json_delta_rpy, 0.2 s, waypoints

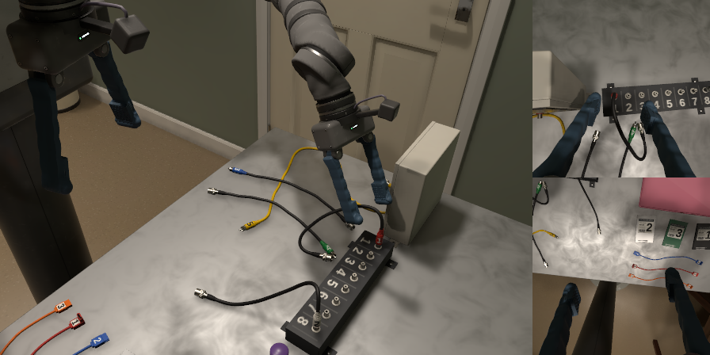R 400 -115 339, 0 0 -100, 16 -99 0, 124. L 656 192 120, 47 -18 -86, -35 -94 0, 60. Camera 803 -422 660, -38 68 -62, 87 49 0

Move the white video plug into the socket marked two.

{"right": {"position": {"x": 0.1, "y": -0.2, "z": -0.1}}, "left": {"position": {"x": -17.4, "y": -54.6, "z": 28.2}, "rotation": {"roll": 0.0, "pitch": 0.6, "yaw": -1.0}, "grip": 0.54}}
